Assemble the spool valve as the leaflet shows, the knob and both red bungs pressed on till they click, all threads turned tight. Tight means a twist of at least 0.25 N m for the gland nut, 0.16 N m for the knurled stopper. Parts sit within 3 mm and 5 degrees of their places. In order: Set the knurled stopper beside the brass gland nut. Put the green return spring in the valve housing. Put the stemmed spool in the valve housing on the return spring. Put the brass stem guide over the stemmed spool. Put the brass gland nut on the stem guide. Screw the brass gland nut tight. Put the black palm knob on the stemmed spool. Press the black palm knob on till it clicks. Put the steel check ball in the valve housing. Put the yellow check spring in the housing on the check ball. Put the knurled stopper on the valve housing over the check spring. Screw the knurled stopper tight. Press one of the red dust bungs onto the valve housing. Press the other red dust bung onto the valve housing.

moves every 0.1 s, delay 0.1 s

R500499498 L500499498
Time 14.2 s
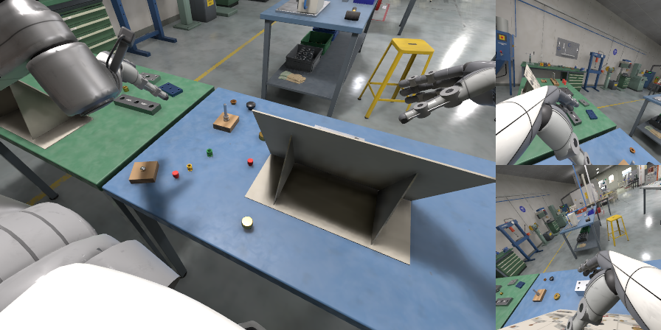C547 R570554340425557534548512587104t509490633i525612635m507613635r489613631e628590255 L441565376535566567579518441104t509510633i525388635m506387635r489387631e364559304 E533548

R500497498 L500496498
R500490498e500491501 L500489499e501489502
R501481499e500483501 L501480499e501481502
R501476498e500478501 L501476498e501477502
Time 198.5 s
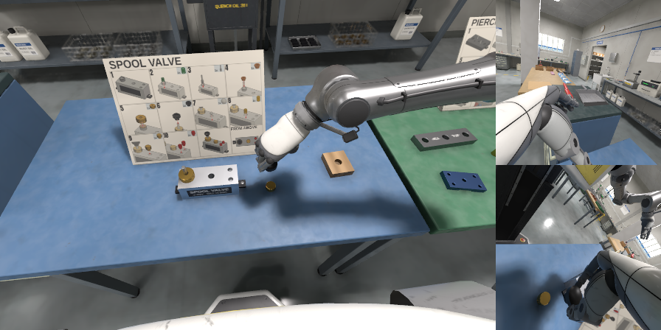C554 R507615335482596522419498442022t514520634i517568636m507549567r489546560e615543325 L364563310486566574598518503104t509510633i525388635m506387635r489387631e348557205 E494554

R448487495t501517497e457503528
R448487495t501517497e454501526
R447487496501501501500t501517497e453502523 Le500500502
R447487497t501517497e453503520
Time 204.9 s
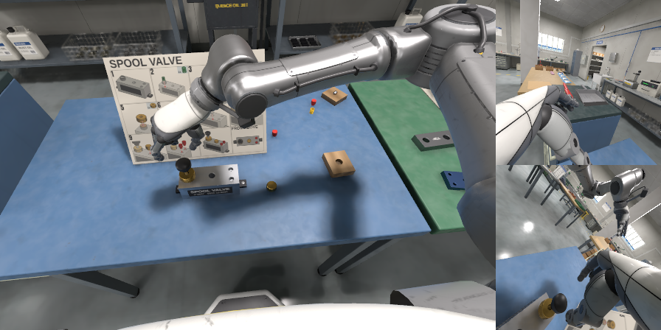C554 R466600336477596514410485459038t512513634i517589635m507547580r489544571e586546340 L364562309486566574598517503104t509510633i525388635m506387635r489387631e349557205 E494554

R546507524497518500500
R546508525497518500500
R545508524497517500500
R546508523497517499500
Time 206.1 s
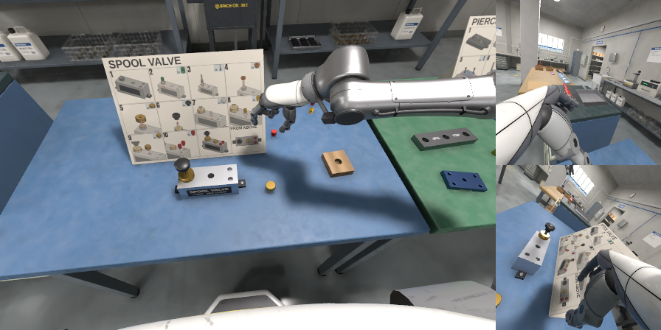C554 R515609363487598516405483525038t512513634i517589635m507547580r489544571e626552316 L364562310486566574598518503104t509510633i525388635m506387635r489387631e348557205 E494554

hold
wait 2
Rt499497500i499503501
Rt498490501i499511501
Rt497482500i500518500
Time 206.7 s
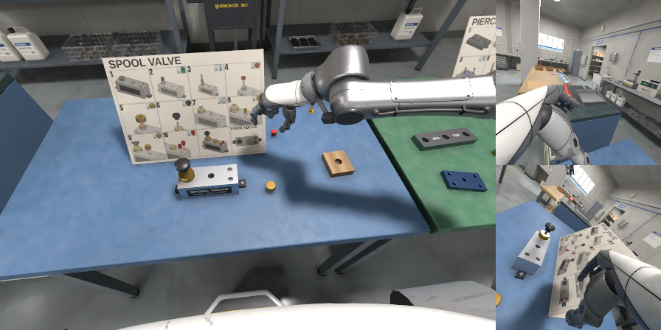C554 R515609363487598516405483525041t512512634i516591636m507547580r489544571e626552316 L364562309486566574598518503104t509510633i525388635m506387635r489387631e348557205 E494554

Rt497481499i500519498
Rt498486498
hold
hold
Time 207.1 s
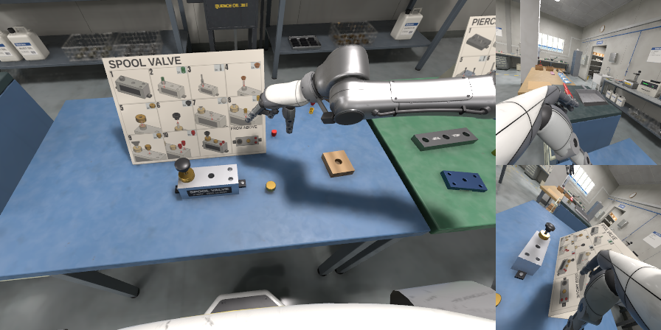C554 R515609363487598516405483525071t509492634i516611635m507547580r489544571e626552316 L364562309486566574598518503104t509510633i525388635m506387635r489387631e348557205 E494554

hold
R513502506499505500500t500502501i500498501
R526504513498510500500t501505501i500495501e511496489
R536505518498513500500t501509501i500492501
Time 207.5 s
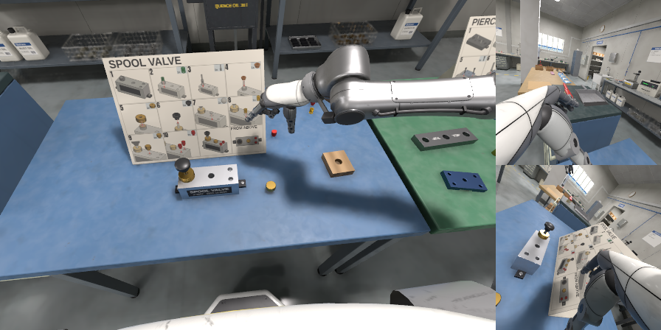C554 R518610365488598515406484530072t509490633i516611635m507547580r489544571e628552313 L364562309486566574598517503104t509510633i525388635m506387635r489387631e349557205 E494554

R542506521498515500500t501510500i500491500
R544507523498517500500i500490500
R544507524498517500500i500490499
R542507526498517500500t500502499i500490495
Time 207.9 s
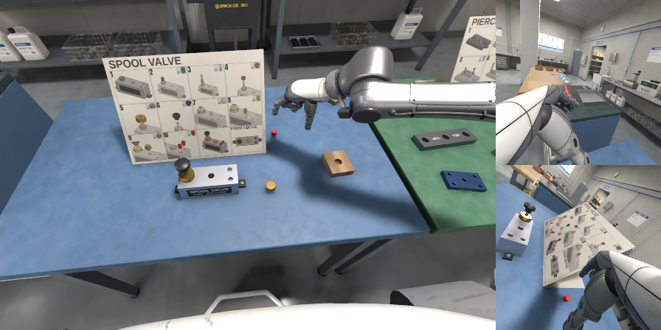C554 R536613375491599514416485552054t511502635i516598635m507547580r489544571e634551306 L364562309486566574598518503104t509510633i525388635m506387635r489387631e348557205 E494554

R540507529498517500500t501506500i500489492
R537507532498517500500t502509496i500490489
R535507534498517499500t503511493i501490493
R531507537498517499500t503510490i501495496
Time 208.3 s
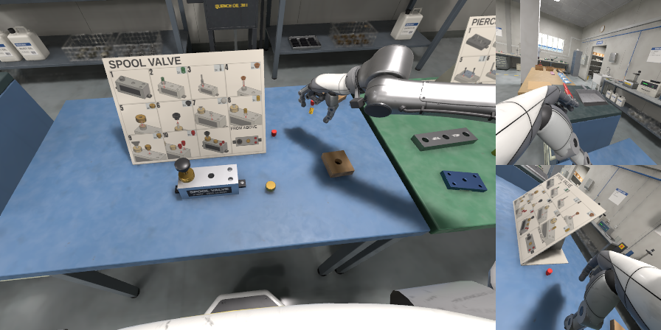C554 R554616389494599512432487572039t512509632i516583625m507547580r489544571e636553304 L364562310486566574598518503104t509510633i525388635m506387635r489387631e348557205 E494554

R528507540498517500500t502509491i500496499e489506514
R527506542498517499500t502510495i500497500
R526506542499516499500t499500503i500497500
R525506542499516499500t499501503i501494499m500500498r500500498
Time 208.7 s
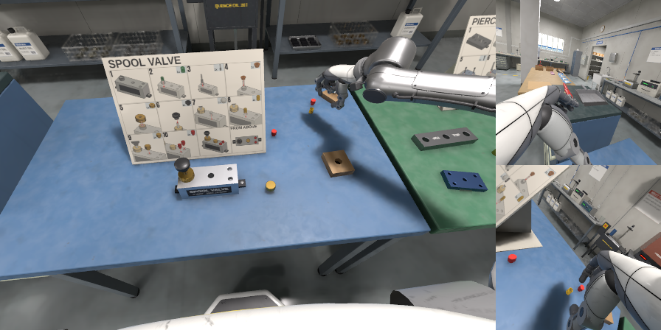C554 R566620407497600508453491588025t515521622i517578623m507547580r489544571e630556311 L364562309486566574598518503104t509510633i525388635m506387635r489387631e348557205 E494554

R525506542499517499500t499497499i500499500m500500501r500500501
R525507542498517500500t501502496m500500501r500500501
R525508542498517500500r500500501
R524510540499517499500t501503499
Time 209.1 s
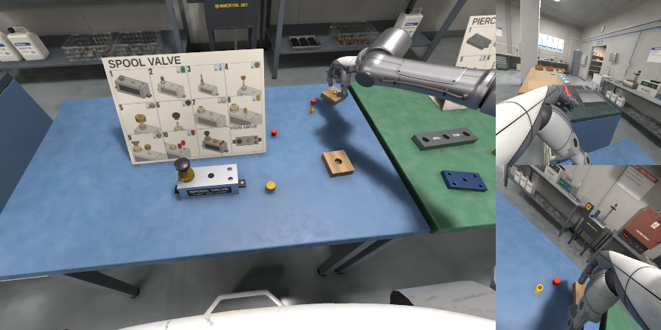C554 R578623425498600504476495597025t515520623i517576623m507547580r489544572e620560320 L364562309486566574598518503104t509510633i525388635m506387635r489387631e348557205 E494554

R520514535499515498500t500501500i500499500
R513514523500511498500t500505500i501495499m500500498r500500498
R506512511501506499500t500501500i500501500m499500500r500499500
R503507504501503499500t501502500i500502500r500500501
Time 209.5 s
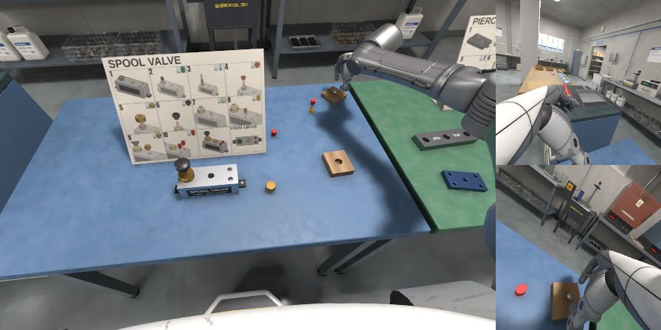C554 R586629438499600502495498600020t515523622i518574623m507547579r489544570e610565326 L364562309486566574598518503104t509510633i525388635m506387635r489387631e348557204 E494554

Rm500500501r500500501
R499500499
hold
R500500499
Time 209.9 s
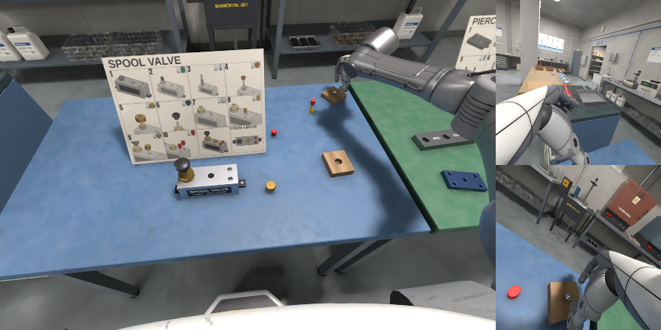C554 R586631439500600502497498600021t515524622i517577623m507547580r489543571e609566327 L364562309486566574598518503104t509510633i525388635m506387635r489387631e348557204 E494554

hold
R500500499t500502500i500499500
R499508497t501505500i500496500
R499516496e496506501
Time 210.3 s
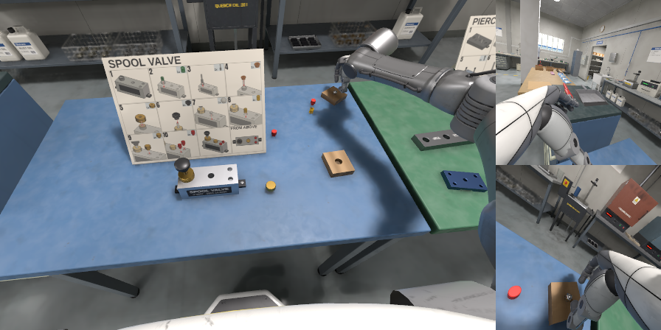C554 R586631439500600503497497600020t516525622i517576623m507547580r489543571e609566327 L364562309486566574598518503104t509510633i525388635m506387635r489387631e348557204 E494554

R500517497t501505500i501496500
R500512498t501504500i501496500
R500507498t501504500i501496500
Rt501504500i500496500
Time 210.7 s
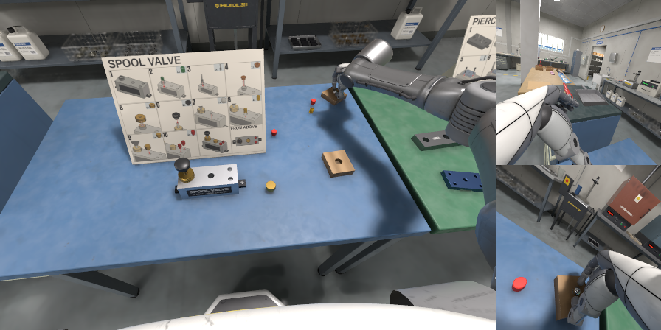C554 R586638438500600502497498600011t517532622i518570623m507547580r489543571e608569327 L364562309486566574598518503104t509510633i525388635m506387635r489387631e348557204 E494554

Rt501504500i500496500
Rt501504500i500496500
Rt500504500i500496500
Rt500504500i500496500
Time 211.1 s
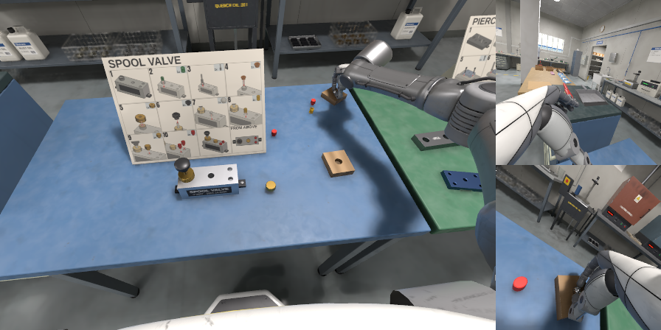C554 R586638438500600503497497600004t517537622i518566623m507547580r489543571e608569327 L364562309486566574598518503104t509510633i525388635m506387635r489387631e348557204 E494554

Rt501504500i500498500
R500500499t500501499i500498499
Rt500504499i501495498m500500497r500500497
hold
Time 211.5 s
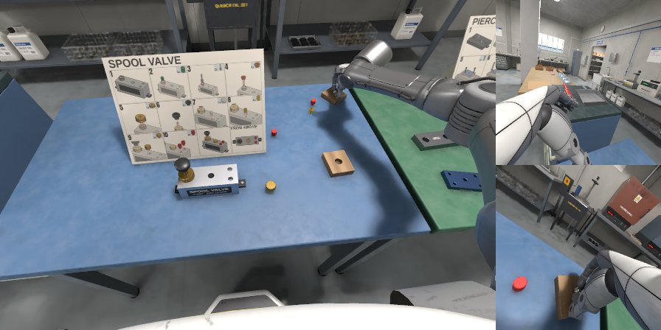C554 R586638438500600503497497600002t518538622i518565623m507547580r489543571e608569327 L364562309486566574598518503104t509510633i525388635m506387635r489387631e348557204 E494554

Rt500504499m500500496r500500497
Rt500505498m500500497r500500497
R500497498t500505498m500500497r500500497
R499485496t500504499m500500497r500500497
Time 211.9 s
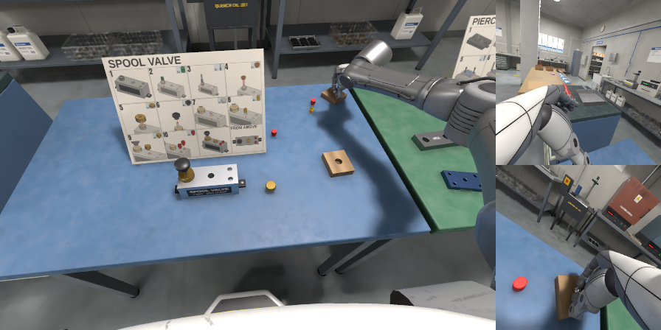C554 R585638438500600503497497600001t518538622i519565623m507547575r489543567e608569327 L364562309486566574598518503104t509510633i525388635m506387635r489387631e348557204 E494554

R495473492500499500500t500504499m500500497r500501497
R485474479500496500500
R475482466500492500500m500500497r500501498
R471490459500491500500
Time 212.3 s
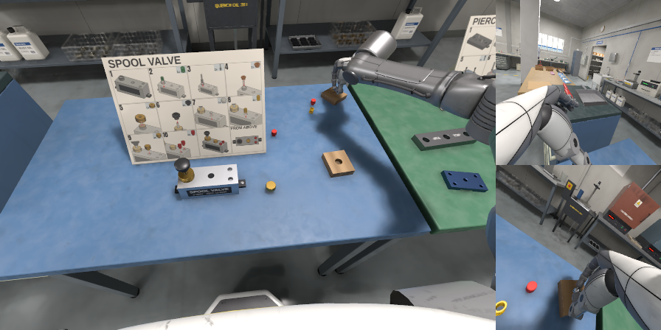C554 R579629430500600503491497600001t518538622i519565623m507547572r489545564e617564322 L364562309486566574598518503104t509510633i525388635m506387635r489387631e348557204 E494554

R470495458499491501500m500501498r500501498
R468497458499491501500e515494488
R468498458499491501500
R468497457499490501500
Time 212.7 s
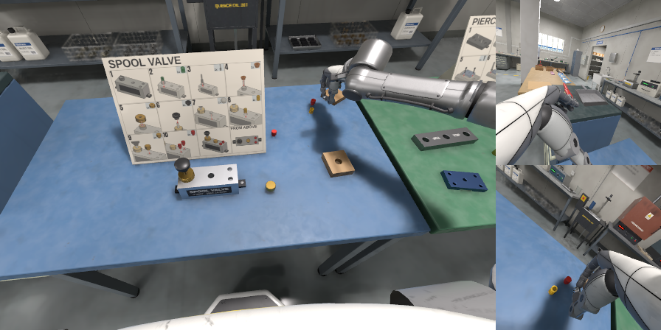C554 R567627414500600504479496598002t518538622i519565623m507548570r489545562e623563317 L364562309486566574598518503104t509510633i525388635m506387635r489387631e348557204 E494554

R468497457499490501500
R468497457498491501500
R469497458498491500500
R469497458499491500500
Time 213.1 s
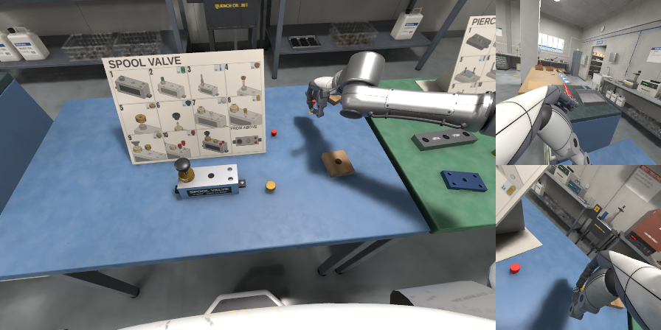C554 R551626394499600503464497593002t518538622i519565623m507548570r489545562e628562312 L364562309486566574598518503104t509510633i525388635m506387635r489387631e348557205 E494554

R468497457499490500500
R467497458499490500500
R466497460499491501500e494504505
R463498462499491501500e492504508
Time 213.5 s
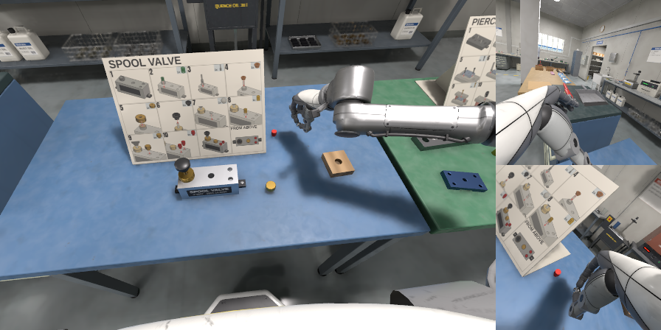C554 R536624376499600503452497587002t518538622i519565623m507548570r489545562e628564311 L364562310486566574598518503104t509510633i525388635m506387635r489387631e348557205 E494554

R461497464499490500500
R459497467499490500500
R457496470499491500500
R457496471500491500500
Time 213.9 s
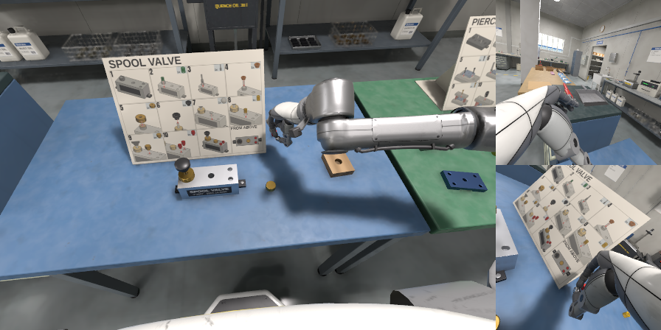C554 R518623361499600502440498580002t518538622i519565623m507548570r489545562e621569318 L364562310486566574598518503104t509510633i525388635m506387635r489387631e348557205 E494554

R456496472500491501500
R456496472499491501500e468509521
R456496472499490500500e465505522
R457497473500490500500e462507520
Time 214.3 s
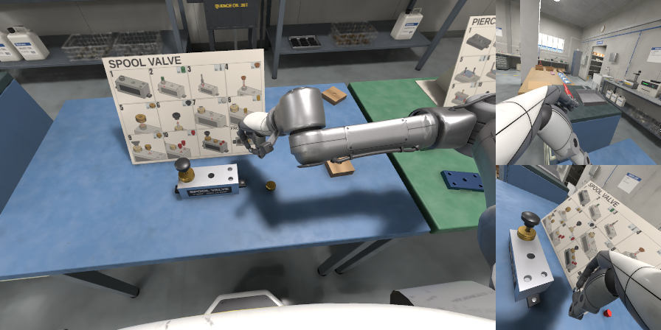C554 R498622349498600502429498570002t518538622i519565623m507548570r489545562e607573327 L364562309486566574598518503104t509510633i525388635m506387635r489387631e348557205 E494554

R457498473500491501500
R458500473500491501500
R462504475500492500500
R474508483500494500500
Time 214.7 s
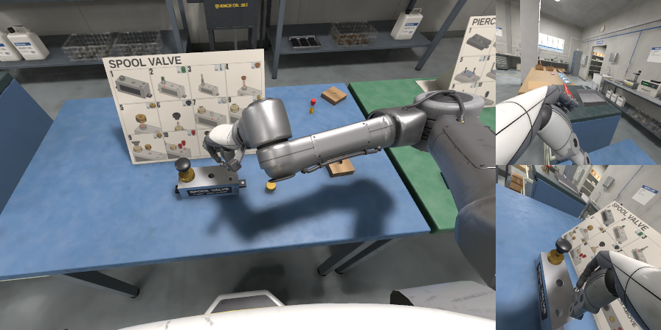C554 R480623338498600502420498560002t518538622i519565623m507548570r489545562e590578333 L364562309486566574598518503104t509510633i525388635m506387635r489387631e349556205 E494554

R487511491500496501500
R497508496
R501502498
hold
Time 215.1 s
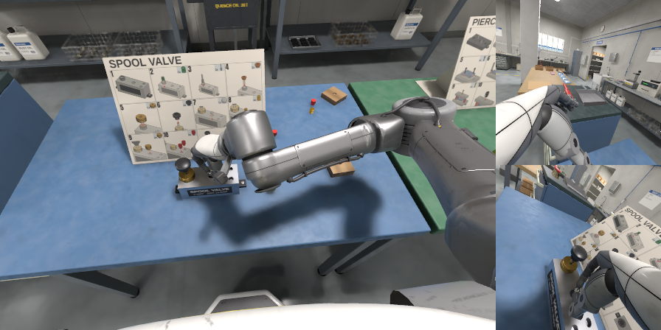C554 R476626336498600502418497558002t518538622i519565623m507548570r489545562e587581333 L364562309486566574598518503104t509510633i525388635m506387635r489387631e348556205 E494554

hold
R501501500
R501502501
R502503501
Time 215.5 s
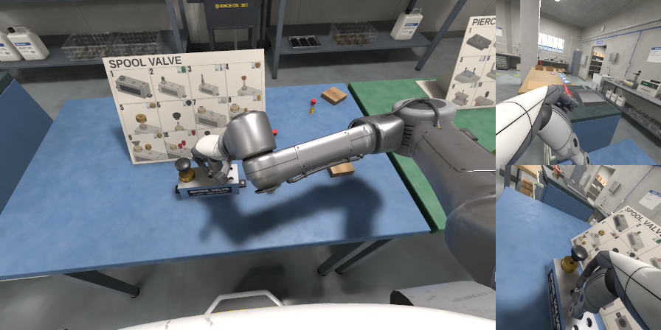C554 R476627336498600501418497558002t518538622i519565623m507548570r489545562e587582333 L364562309486566574598517503104t509510633i525388635m506387635r489387631e349557205 E494554

R502503500
R501503499
R501502499
R501501499
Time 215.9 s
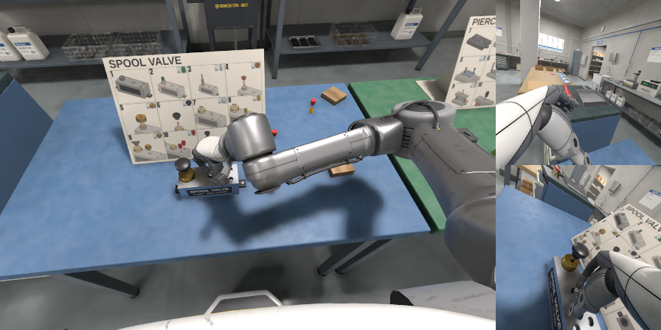C554 R476628336498600501418497558002t518538622i519565623m507548570r489545562e587583333 L364562309486566574598518503104t509510633i525388635m506387635r489387631e349557205 E494554

hold
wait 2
Rt500502499i500498499
Rt500501500i500499500
Rt500499500i500501500
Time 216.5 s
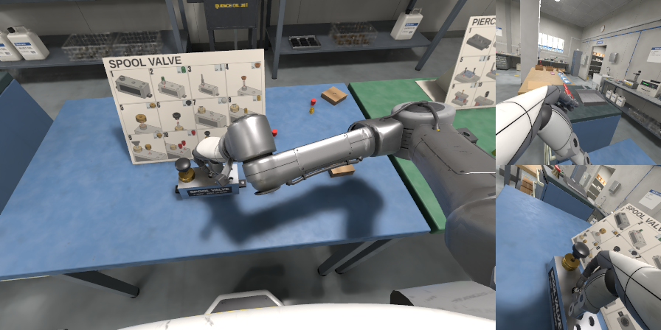C554 R476628336498600501418497558002t518538622i518565624m507548570r489545562e587583332 L364562309486566574598518503104t509510633i525388635m506387635r489387631e349557205 E494554

Rt500499500
Rt500499500i500501500
Rt500496500i500503500m500499503r500499502
Rt499493500i499506500m500499506r500499505
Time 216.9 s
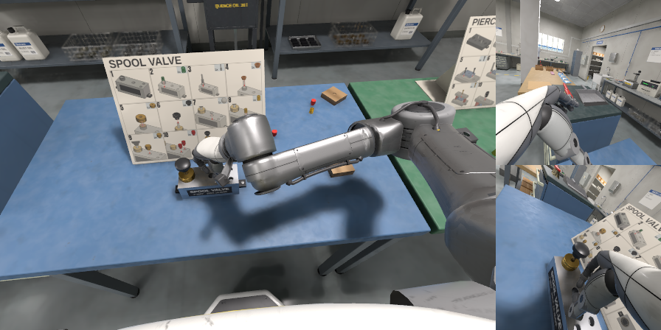C554 R476628336498600501418497558004t517537622i518566624m507548570r489545562e587583332 L364562309486566574598518503104t509510633i525388635m506387635r489387631e349557205 E494554

R501497499t499490500i499509500m500499507r500499506
R502483500t498489500i498511500m500500506r500499506e499484506
R505469502500499500500t498488500i498511500m500500504r500499505
R519470508502498499500t498488503i499511503m500500503
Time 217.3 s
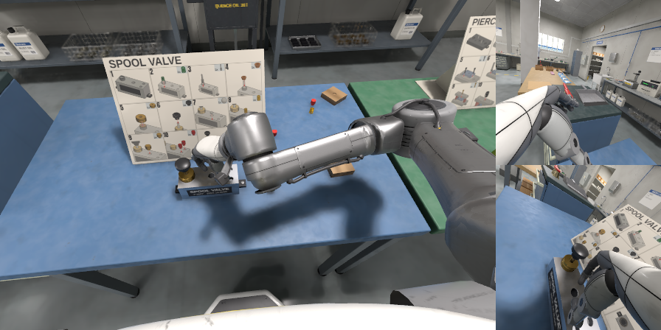C554 R477624337498600502418497558020t516526622i517577624m507547578r489544569e588577334 L364562309486566574598518503104t509510633i525388635m506387635r489387631e349557205 E494554

R535478516503496498500t498489505i500510506
R545488521503495499500t498492505i500506505
R546496522503496499500t499495503
R529500513502497499500
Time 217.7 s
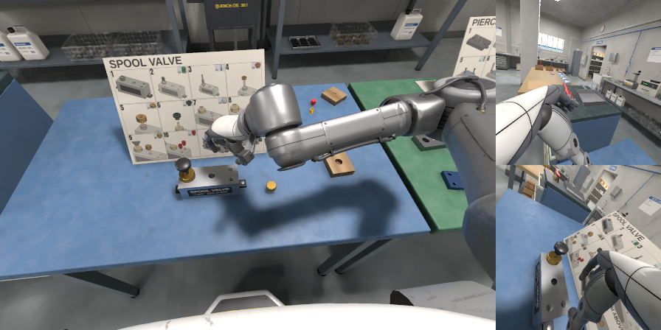C554 R492616344499600506415496552038t513513627i516589629m507547580r489543571e606567329 L364562309486566574598518503104t509510633i525388635m506387635r489387631e349557205 E494554

R510500504
Rt500501500
hold
hold
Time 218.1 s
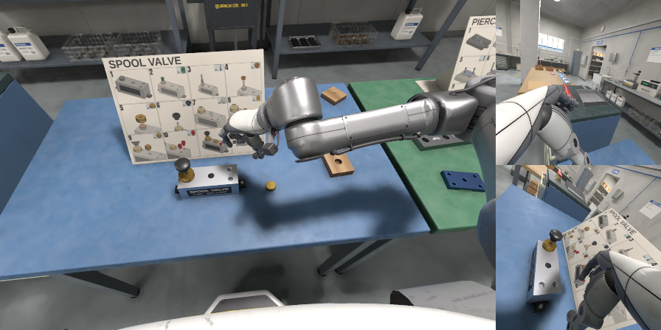C554 R497616347500600507414496551039t513512628i516588629m507547580r489543571e608566328 L364562310486566574598517503104t509510633i525388635m506387635r489387631e349557205 E494554

hold
R501499499i500501501
Rt499495503i500507504
Rt497487506i499515506
